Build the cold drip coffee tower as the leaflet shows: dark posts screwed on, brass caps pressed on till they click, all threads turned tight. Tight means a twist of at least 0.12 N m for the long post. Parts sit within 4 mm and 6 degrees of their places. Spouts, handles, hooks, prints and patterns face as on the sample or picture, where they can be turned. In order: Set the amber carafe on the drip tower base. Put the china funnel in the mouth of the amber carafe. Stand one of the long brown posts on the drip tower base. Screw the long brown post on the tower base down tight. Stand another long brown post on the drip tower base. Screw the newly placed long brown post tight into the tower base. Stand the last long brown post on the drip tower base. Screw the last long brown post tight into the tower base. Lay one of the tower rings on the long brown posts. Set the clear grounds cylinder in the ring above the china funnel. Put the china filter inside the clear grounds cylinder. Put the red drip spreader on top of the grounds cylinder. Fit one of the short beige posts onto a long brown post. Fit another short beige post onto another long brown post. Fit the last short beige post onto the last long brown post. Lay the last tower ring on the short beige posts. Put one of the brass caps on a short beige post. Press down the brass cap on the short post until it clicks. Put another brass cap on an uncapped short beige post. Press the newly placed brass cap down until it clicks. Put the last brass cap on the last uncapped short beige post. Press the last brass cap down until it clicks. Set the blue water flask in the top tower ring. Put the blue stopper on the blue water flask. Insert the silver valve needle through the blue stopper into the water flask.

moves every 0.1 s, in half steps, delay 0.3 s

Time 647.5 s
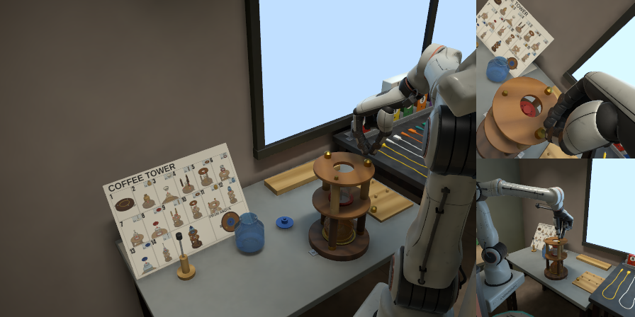C531 R585645500500600500425500566000t522558676i533577677m509575677r486558587l470557579e580577383

R538564566500486500500m500504500l500500501
R530580552501486499500r500500501
R526590537501488499500
R523596528503488500500
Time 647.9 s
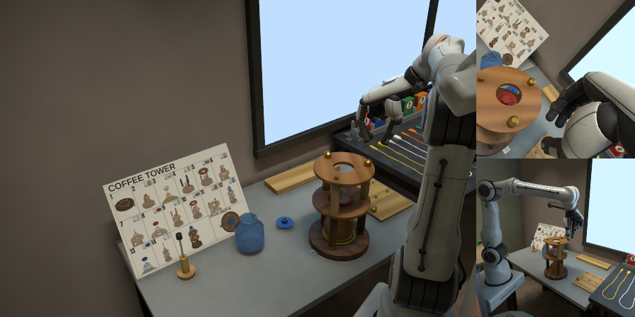C531 R593647515500600499420501560028t522541677i534591678m509591678r486557593l470555584e586576401

R520596523503488500500
R517598517501486499500
R517600514501486499500
R516602513501486499500
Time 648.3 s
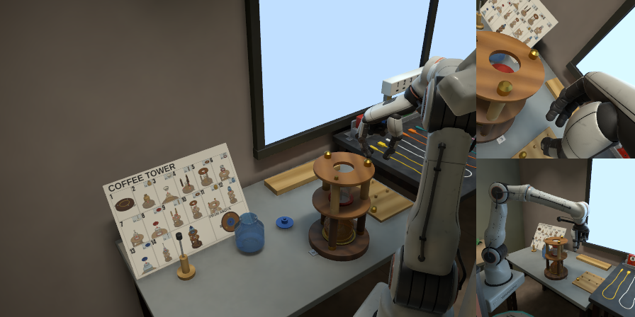C531 R599667523500600499415501552030t522541677i534591678m509592678r486557594l469555584e592578416

R514600511501488501500
R513598510501488501500
R510590507501490499500
R506582503501494499500
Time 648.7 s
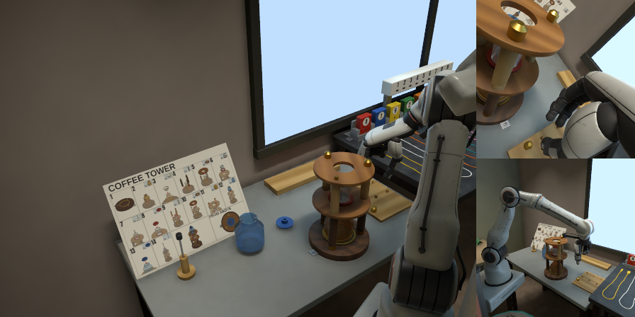C531 R602689527501600498410501543030t522541677i534591678m509592678r486557594l469555584e597583429

R503564500
R501548499
R499524499
hold
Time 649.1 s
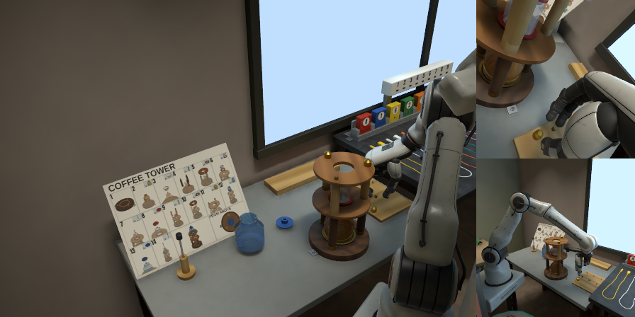C531 R604708528500600498407501537030t522541677i534591678m509592678r486557594l469555584e602590440

hold
R500498497
hold
hold
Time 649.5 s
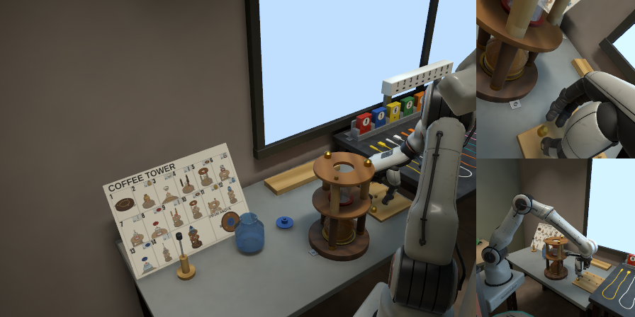C531 R605713528500600499407501537030t522541677i534591678m509592678r486557594l469555584e604592443

R494516497
R490532493503498500500
R491536494
R497528497
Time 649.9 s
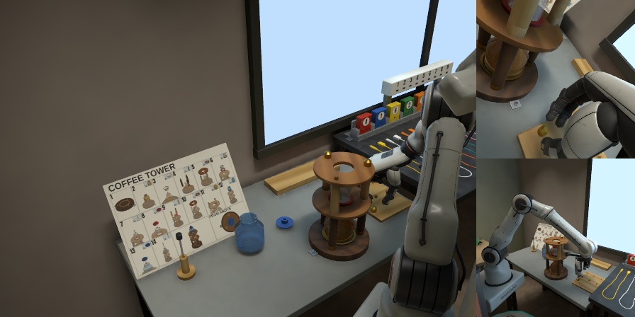C531 R605714528501600499407501537030t522541677i534591678m509592678r486557594l469555584e604591443

R499516499
hold
R499498499
hold
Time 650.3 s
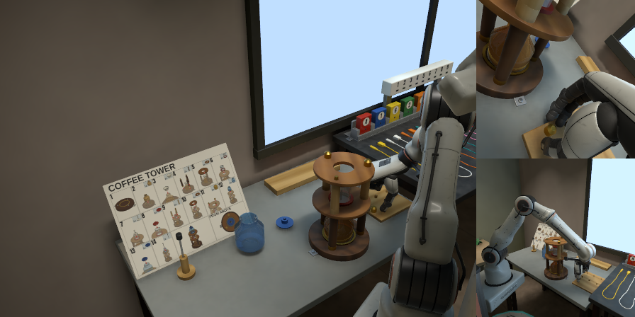C531 R603721528500600500407500537030t522541677i534591678m509592678r486557594l469555584e604593445

Rt500504500i500497500m500498500
R500500497t500506500i500494500m500495500
hold
Rt499505500i500494500m500495500
Rt499505500i500494500m500495500
Rt500505500i500494500m500495500
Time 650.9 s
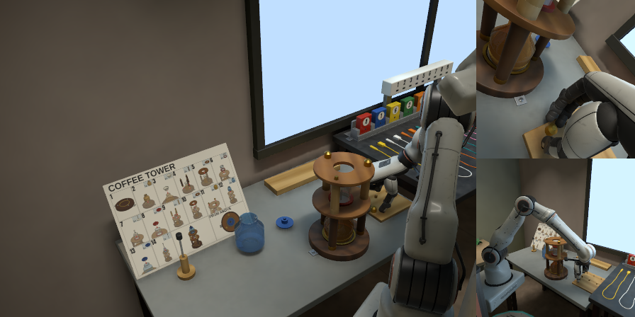C531 R603721528500600500407500537024t522544677i534588678m509590678r486557594l469555584e605594445

Rt500501500i499493500m499500500
Rt500504499i499497499m500499499
Rt501509497i499496498m500496498r500500498l501500498
Rt502514496i499495497m500494498r500500496l501501496
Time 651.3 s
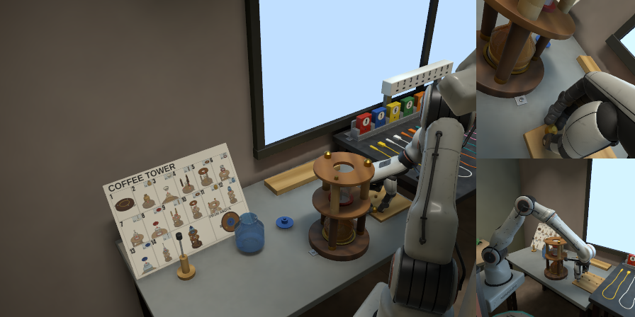C531 R603721528500600500407500537014t521548677i534582679m509584678r486557594l469555584e605593445

Rt501510497i499495498m500495498r500500496
Rr500500496l501501496
Rr500500496l501501497
Rr500500496l501501497
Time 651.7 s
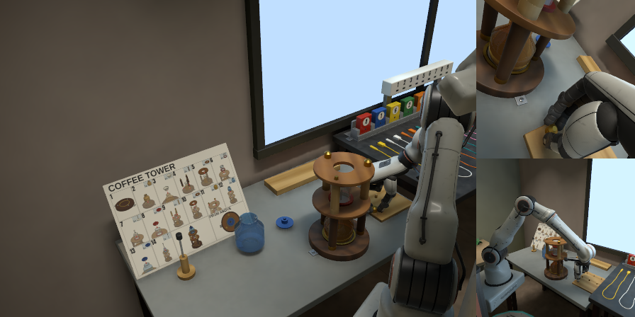C531 R603721528500600500407500537011t521550677i534581678m509584678r486557592l470556582e605594445

Rt501510497r500501496l500501497
R499494499m499495498r499501496l500501497
R499474499r499501496l500501497
R499450499i498495498r499501496l500501497
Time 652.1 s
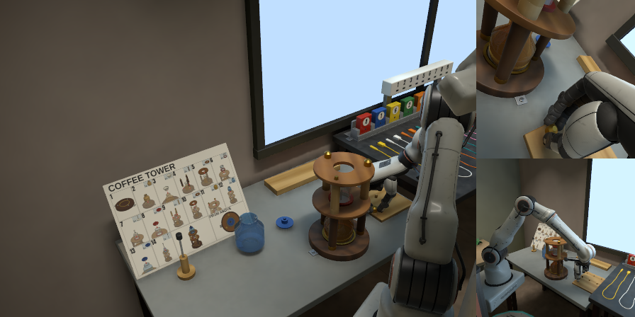C531 R603721528500600500407500537011t521550677i534581678m509584678r486557586l470557578e605594445

R499424496t501511497i498494498m500494498
R496410493500498500500r500502498l500501498
R494400494500494500500t501512496r500502499
R494396494499492501500r500502499
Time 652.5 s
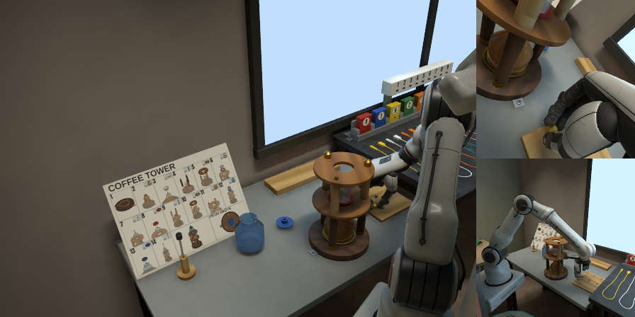C531 R603716528501600500407500537011t521550676i534581678m508584678r486558581l469559574e604592443

R493396493499492501500
R491396492497490500500t500512497m500493497
R490394490497490500500
R489394489497490500500
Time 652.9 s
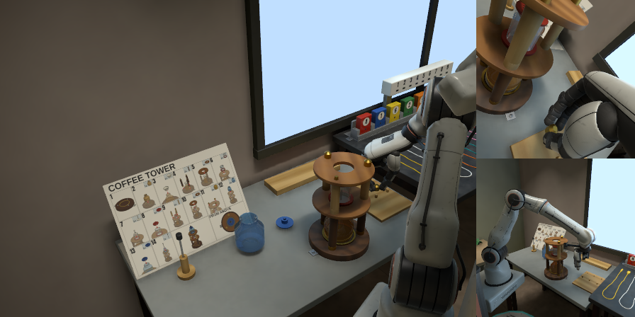C531 R602695527500600501406500533011t521551676i534581678m509584678r486560580l469560572e600586434

R484396485497490500500
R477402477499490501500
R466410466499492501500
R455420455497492500500
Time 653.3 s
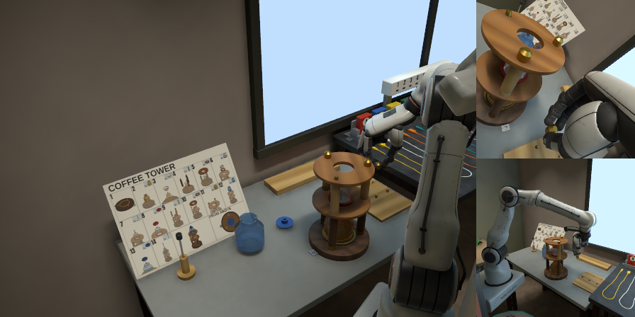C531 R601672524500600501403500526011t521550677i534581678m509584678r486560579l469560572e596582427

R443428446497490500500
R438434441497490500500
R438438438497490500500
R436440437499490501500
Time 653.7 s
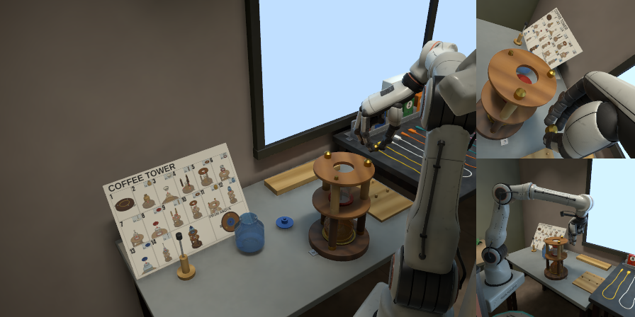C531 R594653517500600501402500520011t521550677i534581678m509584678r486560579l469560572e592579419

R435446435499490501500
R430454434497490503500
R428472431497490503500
R430494431497492500500
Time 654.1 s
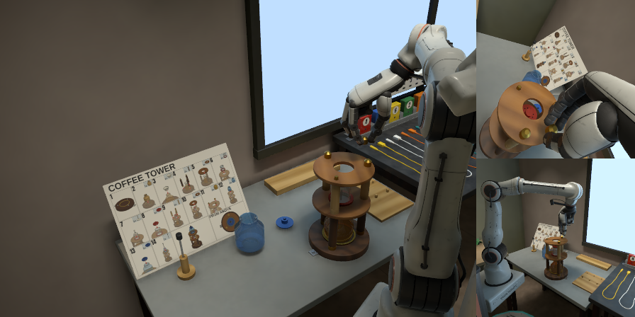C531 R580639504501600502401501512011t521550677i534581678m509584678r486560579l469560572e586576405

R438524438497494500500
R453546454497496503500
R473554473
R490548490
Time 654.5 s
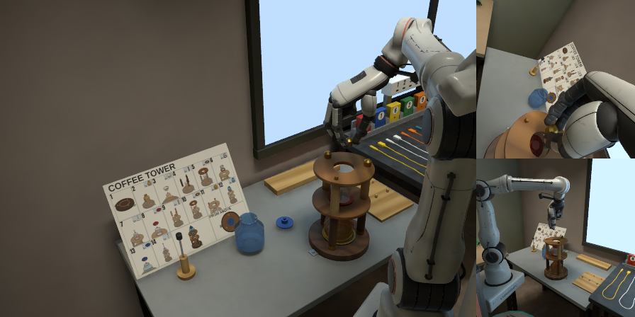C531 R565633490501600501400501505011t521550677i534581678m509584678r486560579l469560572e583576391

R499530499
hold
R500500500
hold
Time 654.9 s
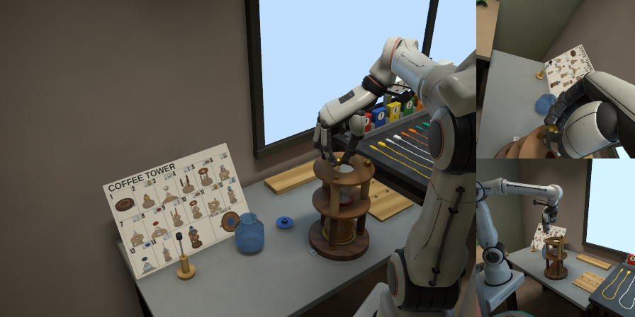C531 R559643483501600500400501504011t521550677i534581678m509584678r486561579l469560572e583576384

hold
hold
hold
R501500501
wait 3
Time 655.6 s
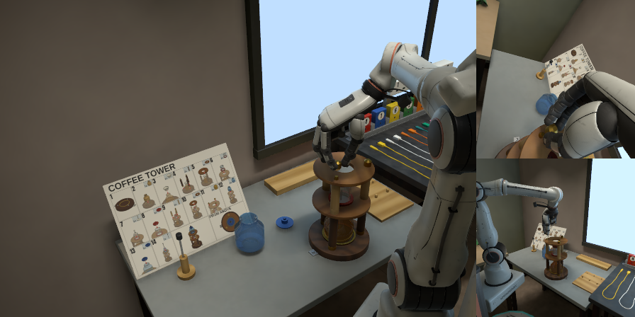C531 R558645483500600500400500504011t521550677i534581678m509584678r486561579l469560572e583576385

R497512500
R493524501
R492528500t499512496
R496522499
R499512499
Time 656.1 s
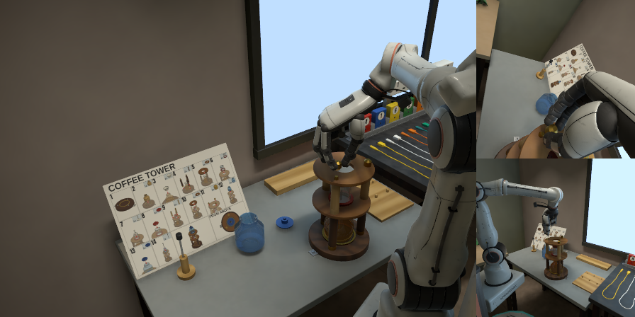C531 R558646483500600500400500504011t521550677i534581678m509584678r486561579l469560572e583576385

hold
hold
hold
R500500500
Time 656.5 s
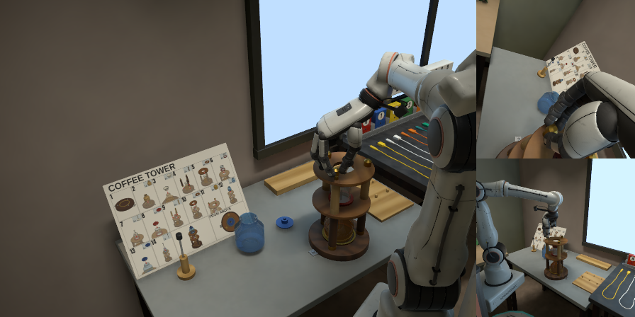C531 R557651483500600500400500504011t520550676i534581678m509584678r486561579l469560572e583576385

R499504499
R499506499
R500506500
R500508500
R500508500
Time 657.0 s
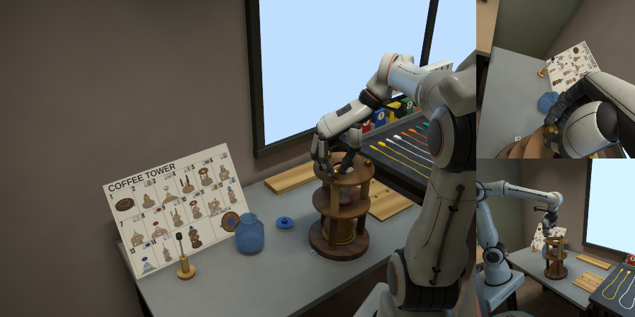C531 R557651483500600500400500504011t520550676i534581678m509584678r486561579l469560572e583576385

R500500500
hold
hold
hold
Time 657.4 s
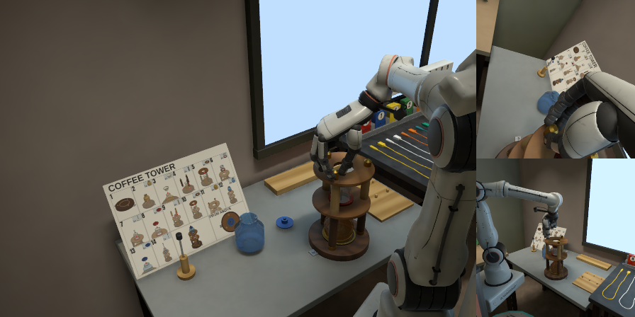C531 R557652484500600500400500504011t520551676i534581678m509584678r486561579l469560572e583576386

hold
hold
R500498500
R500494500
R500490500
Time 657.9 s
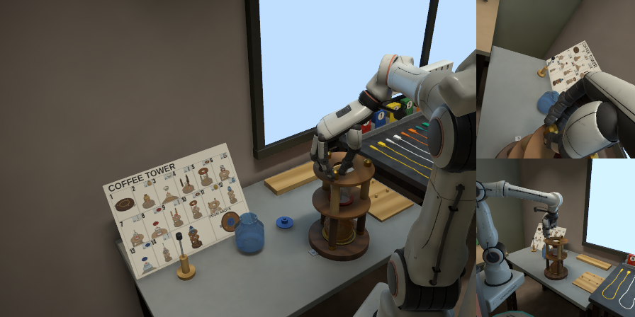C531 R557652484500600500400500504011t520550676i534581678m509584678r486561579l469560572e583576386

Rt501511497m499492496
hold
hold
hold
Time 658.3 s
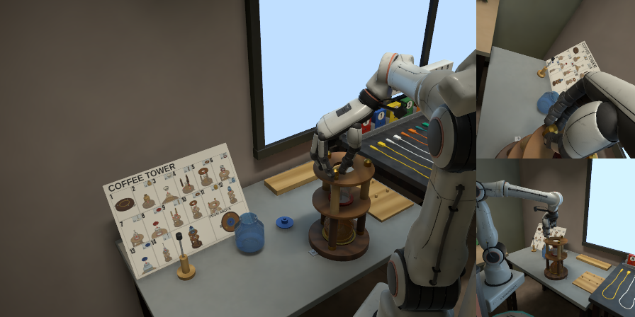C531 R557651484500600500400500504011t520550676i534581678m509584678r486561579l469560572e583576385

R500498497
R500500497
R499504499
R500508500
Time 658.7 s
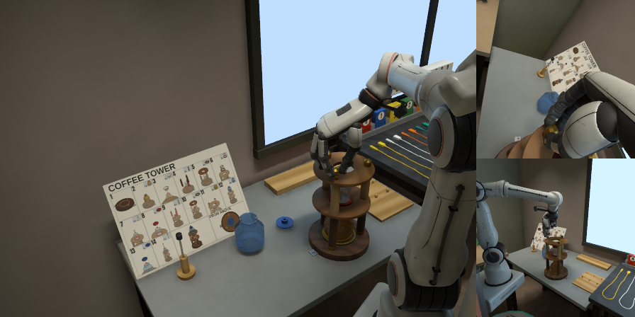C531 R557651484500600500400500504011t521550677i534580678m508583677r486561579l469560572e583576385

R500508500
R500508500
R500508500
R500500500
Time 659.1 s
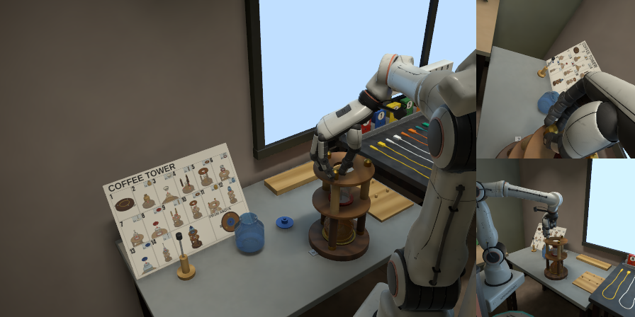C531 R557652483500600500400500504011t521550677i534580678m508583677r486561579l469560572e583576385

hold
hold
hold
hold
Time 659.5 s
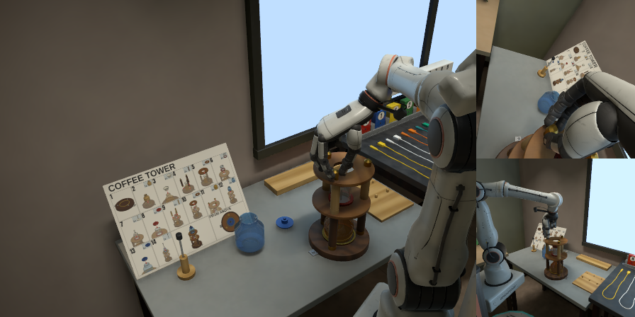C531 R557652483500600500400500504011t521550677i534580678m508583677r486561579l469560572e583576385

hold
hold
hold
R501502499
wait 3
R500500500
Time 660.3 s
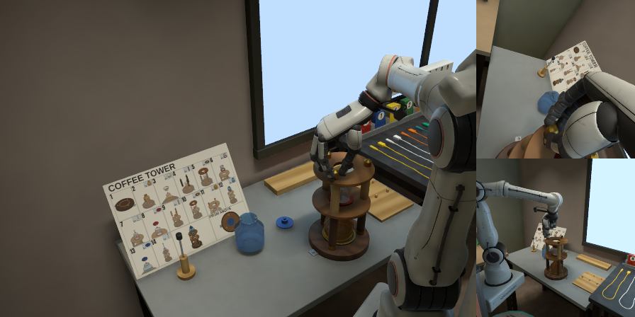C531 R557652483500600500400500504011t521550677i534580678m508583677r486561579l469560572e583576385

R500498500
Rt499512496
R501498501
R501496499
hold
R500500497
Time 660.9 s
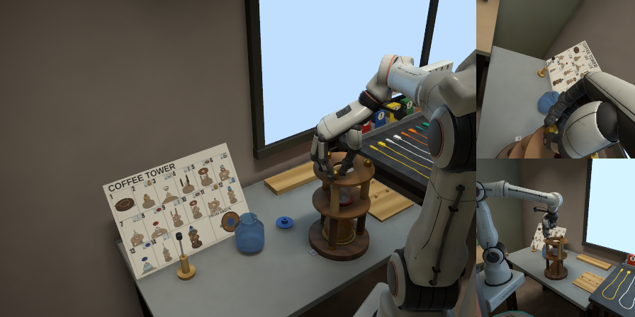C531 R557652483500600500400500504011t520550677i534580678m508583677r486561579l469560572e583576385

R500504500
hold
R500502500
R501504499
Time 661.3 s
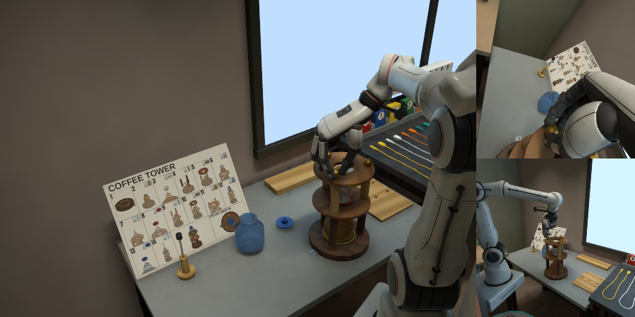C531 R557652483500600500400500504011t520550676i534580678m508583677r486561579l469560572e583576385

hold
R499502501
hold
hold
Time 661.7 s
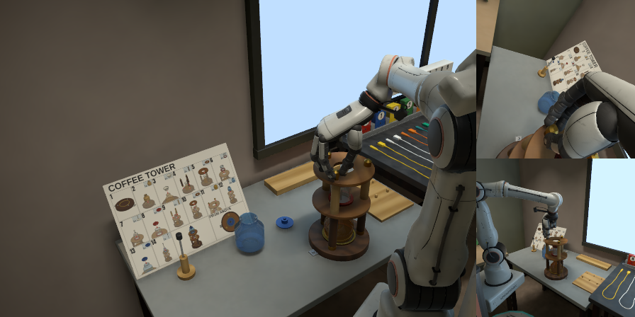C531 R557652483500600500400500504011t520550676i534580678m508583677r486561579l469560572e583576385

hold
hold
R501502499
R499500499
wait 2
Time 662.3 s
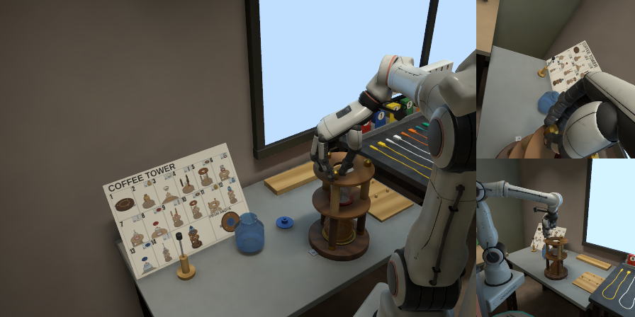C531 R557652483500600500400500504011t520550676i534580678m508583677r486561579l469560572e583576385

R500502500
Rt501512497m501493498
R500504500
hold
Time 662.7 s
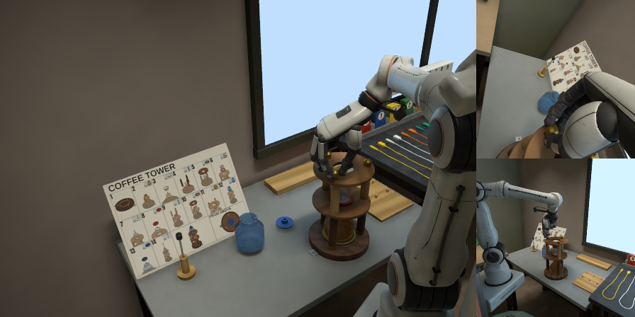C531 R557652483500600500400500504011t520550676i533580678m508583677r486561579l469560572e583576385

R499500501
hold
R500502500
hold
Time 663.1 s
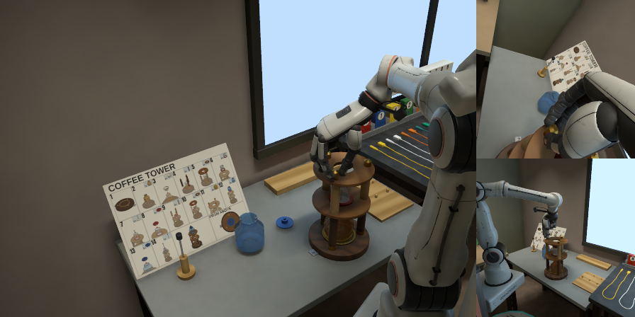C531 R557652483500600500400500504011t520550676i534580678m509584678r486561579l469560572e583576385

R500504500
hold
R500502500
R501498501
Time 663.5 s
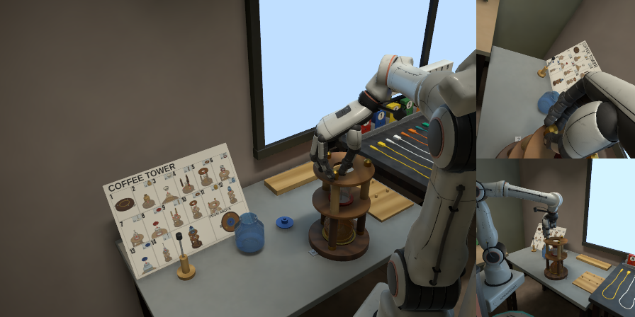C531 R557652483500600500400500504011t520550676i534580678m509584678r486561579l469560572e583576385

hold
R501498501
R504496501
R504498501
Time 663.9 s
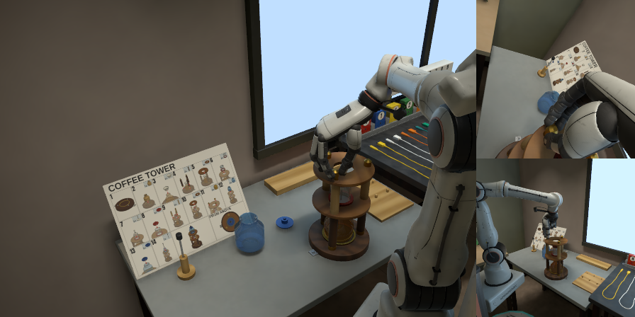C531 R557652484500600500400500504011t520550677i534580678m509584678r486561579l469560572e583576385

R500502500
hold
R500502500
Rt502512496m499492496
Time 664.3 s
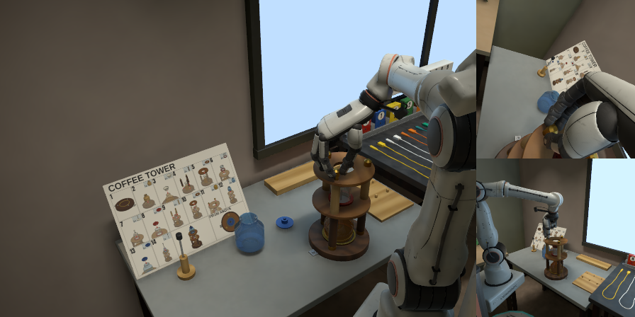C531 R558652484500600500400500504011t520550677i534580678m509584678r486561579l469560572e583576386

R500502497
hold
R500500497
R501498499
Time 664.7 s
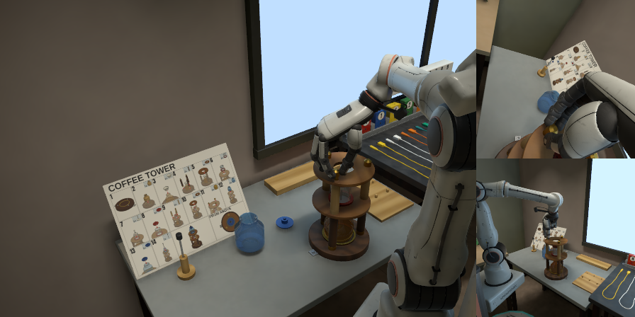C531 R557652484500600500400500504011t520550676i534580678m509583678r486561579l469560572e583576386

hold
R501498496
R501496496
R500498497
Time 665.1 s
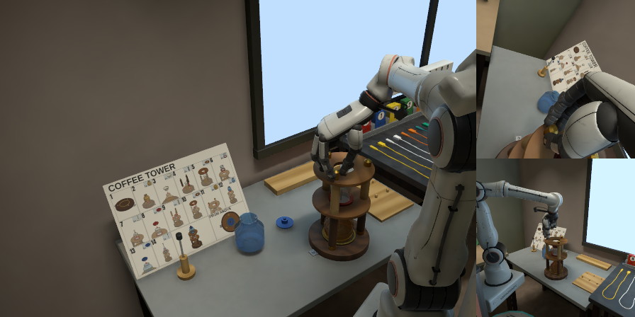C531 R558652483500600500400500504011t521550676i534580678m509583677r486561579l469560572e583576385

R500502500
hold
R500502500
R500504500
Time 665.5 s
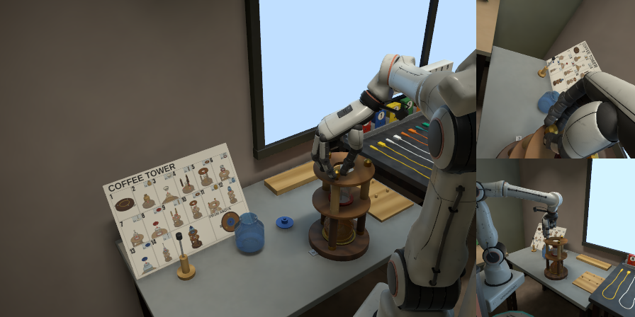C531 R558652483500600500400500504011t521550676i534580678m509583677r486561579l469560572e583576385

hold
R500502500
R500502500
R499504499
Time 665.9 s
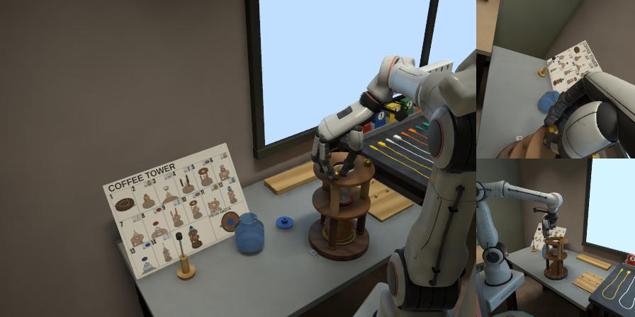C531 R558653483500600500400500504011t521550676i534580678m509583677r486561579l469560572e583576385

hold
R500502500
R500502500
R500504500
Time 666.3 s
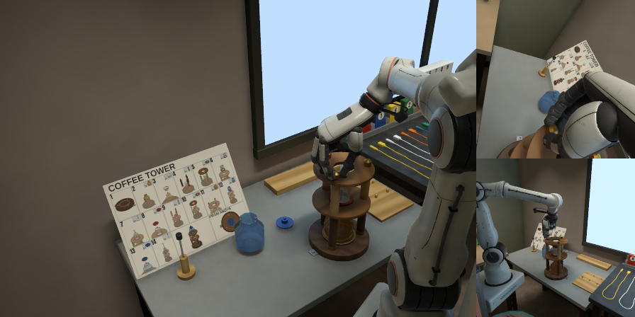C531 R558654483500600500400500504011t521550676i534580678m509583677r486561579l469560572e583576385

hold
R501502499
R501504499
R500504500
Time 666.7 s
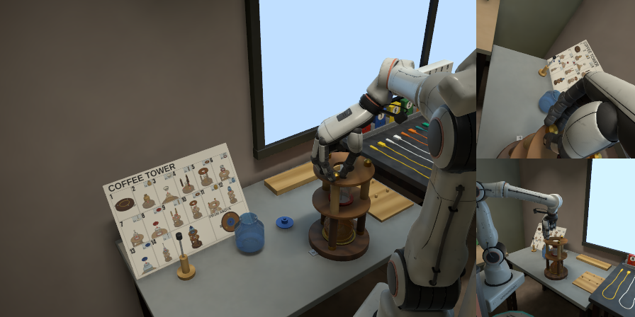C531 R558654483500600500400500504011t521550676i534580678m509583677r486561579l469560572e583576385

R500504500
hold
hold
Rt500512497i499496499m500494498
hold
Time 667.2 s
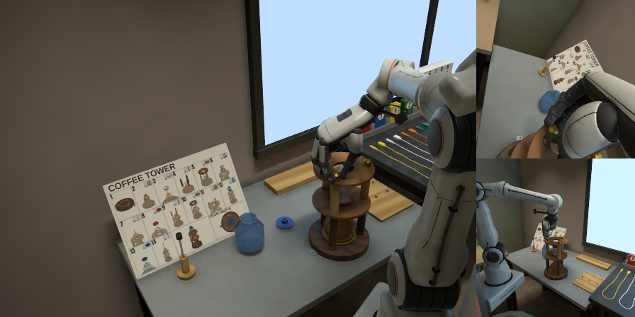C531 R558654483500600500400500504011t521550676i534580678m509583677r486561579l469560572e583576385

hold
R500500500
hold
hold
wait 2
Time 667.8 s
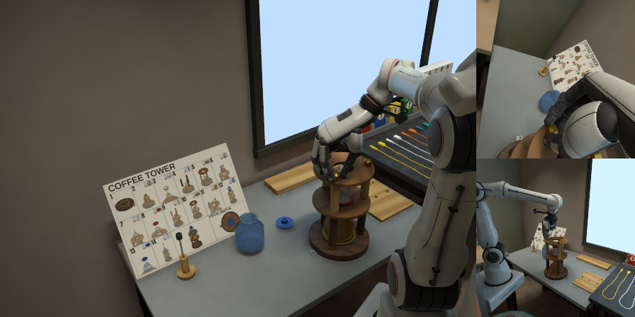C531 R558654483500600500400500504011t521550677i534580678m509583677r486561579l469560572e583576385

Rt500508498i499496499m500495498
Rt500502500i500499500m500499500
R500500500t500499500i500501500m500501500
Rt500499500i500502500m500502500
Rt500499500i500503500m500502500
Rt500498500i500503500m500502500
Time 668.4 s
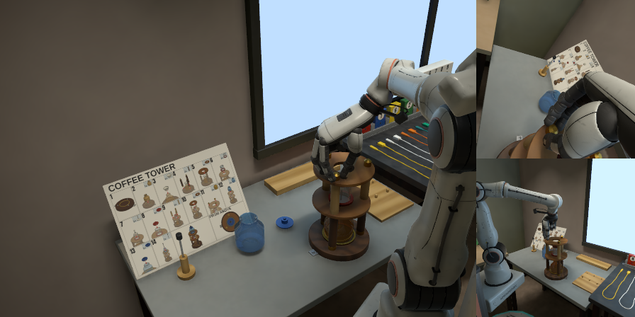C531 R558654483500600500400500504012t521548677i534580678m509583678r486561579l469560572e583576385

Rm500502500
Rt500498499m500501500
Rm500499500
Rt500501500i500502500m500499500r500499502l501498503
